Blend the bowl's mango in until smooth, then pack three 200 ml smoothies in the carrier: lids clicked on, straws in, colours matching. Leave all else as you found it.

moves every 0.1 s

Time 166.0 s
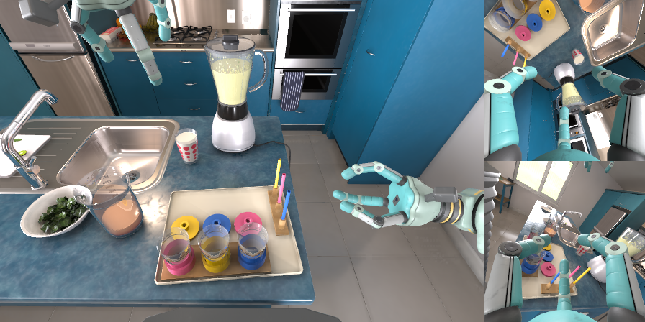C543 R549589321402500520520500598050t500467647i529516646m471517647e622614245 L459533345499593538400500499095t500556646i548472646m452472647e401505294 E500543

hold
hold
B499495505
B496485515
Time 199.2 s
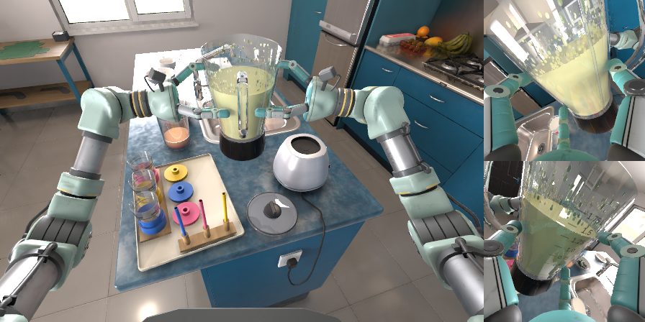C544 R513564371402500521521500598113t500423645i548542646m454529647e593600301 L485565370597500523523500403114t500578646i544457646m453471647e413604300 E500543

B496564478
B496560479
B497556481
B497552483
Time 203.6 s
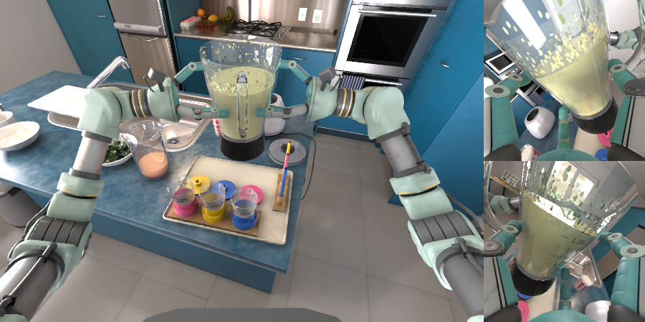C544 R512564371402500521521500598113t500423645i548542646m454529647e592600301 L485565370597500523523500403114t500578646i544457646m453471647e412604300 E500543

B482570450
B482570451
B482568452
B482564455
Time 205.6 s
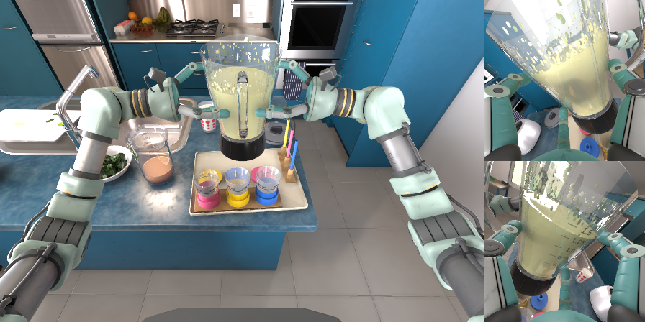C544 R513564371402500521521500598113t500423645i548542646m454529647e593600301 L485565370597500523523500403114t500578646i544457646m453471647e413604300 E500543

hold
hold
hold
hold
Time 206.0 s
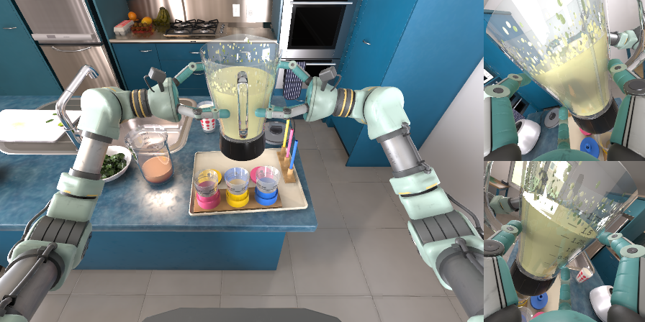C544 R513564371402500521521500598113t500423645i548542646m454529647e592600300 L485565370597500523523500403114t500578646i544457646m453471647e412604299 E500543

R498497496500500500500 L501497496500500500500
R492495495500499500500 L506494495500501500500
R485492493 L512490493
R479491490499499500500 L511488490
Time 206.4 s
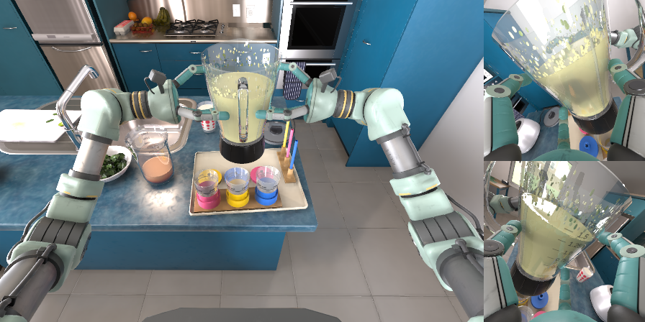C544 R513565371402500521521500598113t500423645i548541646m454528647e592600300 L485566370597501523523500403113t500578646i543458646m453471647e412604299 E500543

R475493484498499501500 L507491485498502499500
R467503475495499500500 L498500476496502499500
R459511467493499500500 L490508467493502499500
R452517460490500500500 L482513460491502499500
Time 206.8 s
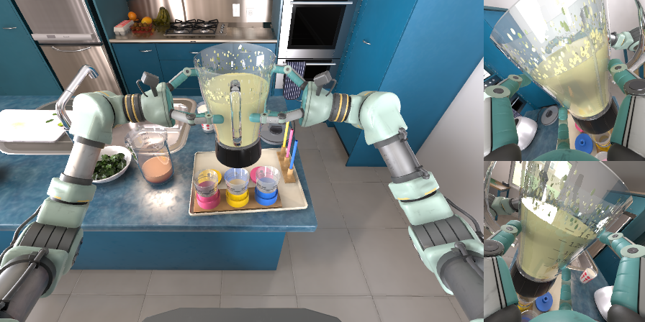C544 R509567366402501521521503598115t500423645i548542646m454531646e593602298 L481567366597502523523496403115t500578645i543456646m452469647e407606295 E500543

R447520455489500501500 L477516456489502499500
R446522453488500501500 L475518455489502499500e471513467
R446522453488500501500e482523491 L475519455488503499500e472512465
R448523454488500501500 L477520456488503499500e474511465
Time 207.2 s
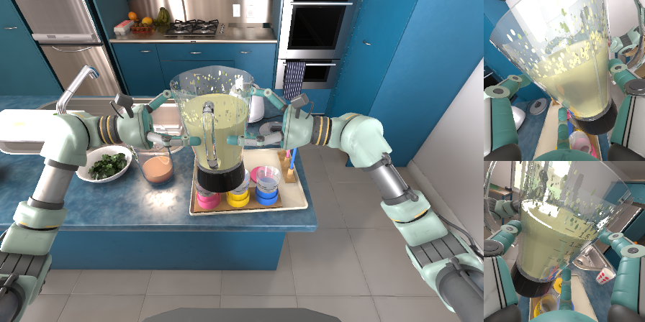C544 R497575355402503522522514597115t500423645i549542646m454532646e593609294 L471575354598504521522486403116t500578645i543456646m452468646e396610284 E500543

R450524456488500501500 L479521458488503500500e475508465
R456527461488500501500 L484524463489502500500
R462531467488500501500 L490529468489502499500
R471537474489500500500 L499534475489501499500
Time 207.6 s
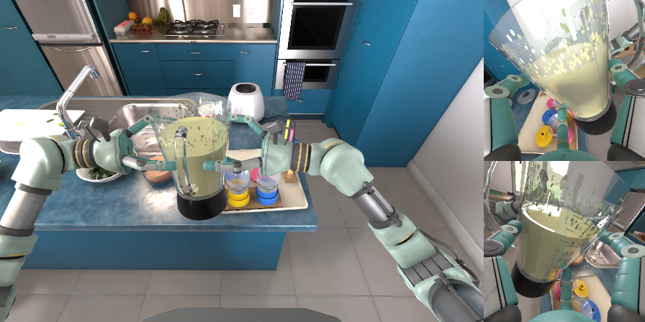C543 R487584344403505522523526594115t500424645i549543646m455532646e590616289 L461584344598507520521474406116t500578645i543455645m452467646e388612271 E500543

R478542481489500500500 L506540482489501499500
R484545486489500500500 L512543486490501499500
R487547488489499501500 L514545489490501499500e513519488
R488548490490499501500 L515545490490501499500e516520490
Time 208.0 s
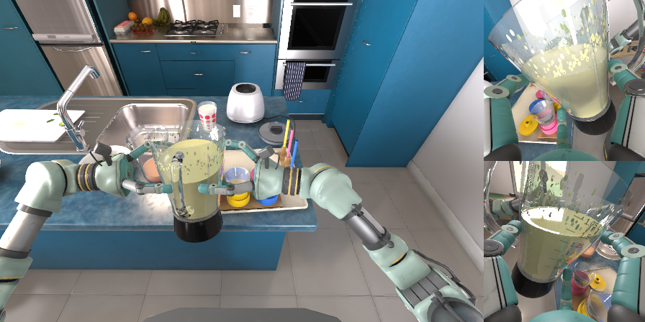C543 R485599340403507522523535591116t500424645i550543646m455533646e589623282 L459599340598509519521465409117t500578646i544454645m452466646e387616264 E500543

R488547490490499500500 L515545491490501499500
R487547490490499500500e483519483 L514545491490501499500
R487546490489499500500 L514545491490501498500
R488545490489499501500 L514543492491501499500
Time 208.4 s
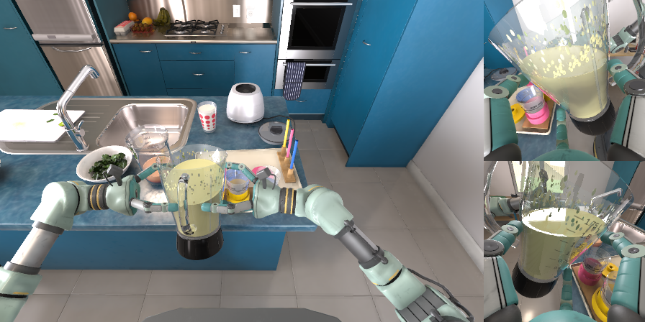C543 R485613339403509521523542588116t500424645i550543645m455534646e588628275 L458613339598511518521457412117t500578646i544454645m453465646e390621259 E500543

R488542491490499501500 L515540492491501499500
R489533492492499501500 L515531493493501499500
R489522494494499500500 L515521495494501499500
R488510495495499500500 L515509496
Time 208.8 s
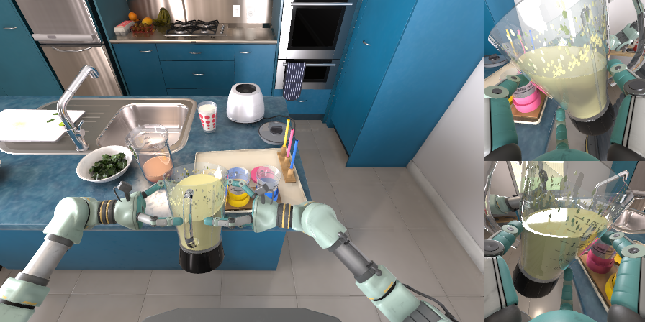C543 R485628337403511520523550583116t500424645i550543645m456535646e586632270 L459628337598512517521449417118t500577646i545454645m453464646e392624257 E500543

hold
L514495497
hold
hold
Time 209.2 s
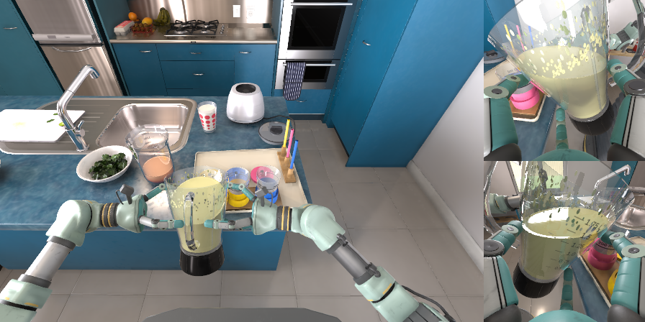C543 R485630337403512520524552582116t500424645i550543645m455535646e585632270 L459630337598513517521448417118t500577646i545454645m453464646e393625256 E500543

R490495493493500501500 L516493495493502499500
R491496491487500501500 L517495494488503499500
R491495491484500501500 L517493493484503499500
R490492491484500501500 L516491494485502499500
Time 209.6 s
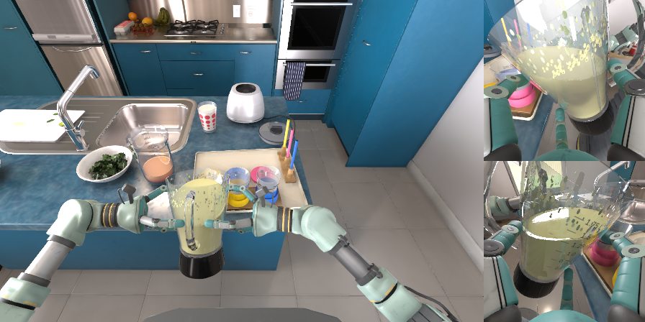C543 R486631336403513520524559577117t500425646i551544645m456536646e587632269 L459631336598514515520441422118t500577646i545454645m453463646e392623257 E500543

R489489493485500501500 L515488494486501498500
R489488493486499501500 L514487495487501498500
R488486494486499501500 L514486495488501498500
R489486494487499501500 L514485495488501498500
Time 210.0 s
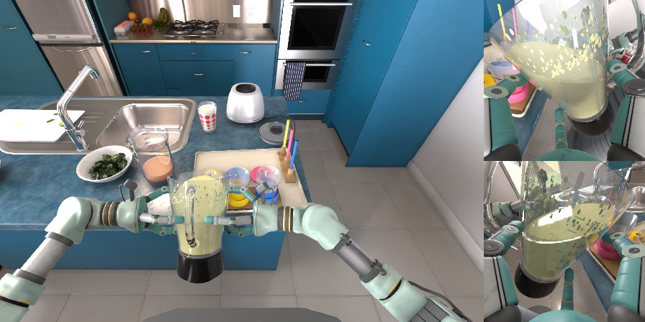C543 R486630335403516519525569568117t500425646i552544645m456537646e589629272 L459630335598516513520431431118t500577646i546453645m454462646e389621258 E500543

R489486495487499501500 L514484496488501498500
R489485495488499502500 L514484496488501498500
R489487495490499502500 L514485497490501499500
R489488495492499502500
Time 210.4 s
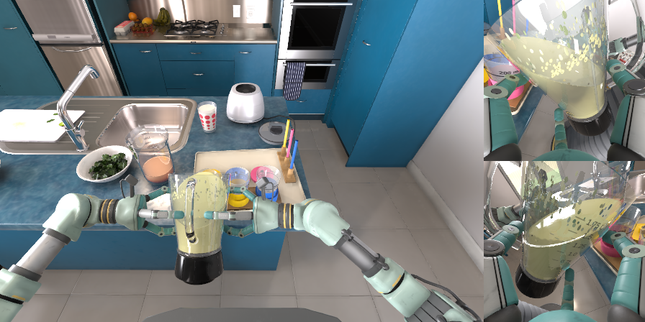C543 R486628335403518517525576560117t500425646i552544645m457538646e591627274 L460628335598517511520423439119t500576646i547453645m455461646e387619259 E500543

L514489497496501498500
R489491496496499501500 L514490497497501498500
hold
R489491496497499501500 L513490497
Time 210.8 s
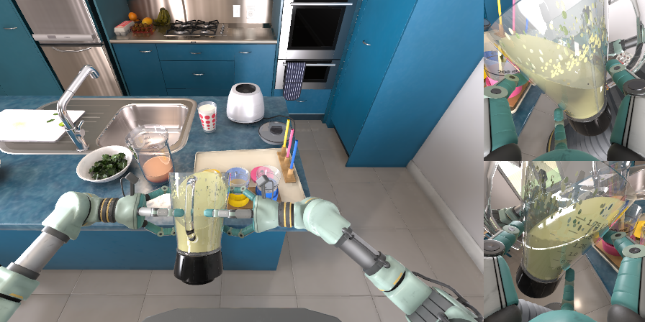C543 R486627335403519517525578558118t500426646i552544645m457538646e592626275 L460627335598518510520421442119t500576646i547453645m455460646e386618259 E500543

L513490497498501498500
R489491496497499502500 L513490497498501498500
R489492496497499502500 L514490497497501498500
R489492496496499502500
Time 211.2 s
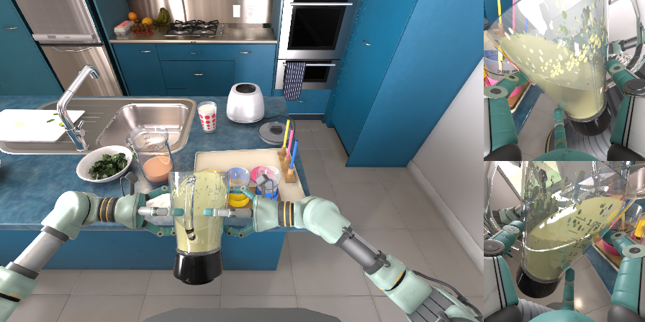C543 R486627335403519516525579557118t500426646i552544645m457538646e592626275 L460627335598518510520420443119t500576646i547453645m455460646e386617259 E500543

hold
R489491496 L514490498498501498500
R489491496497499501500 L514490498498501498500
R489491497497499501500 L513490498497501498500
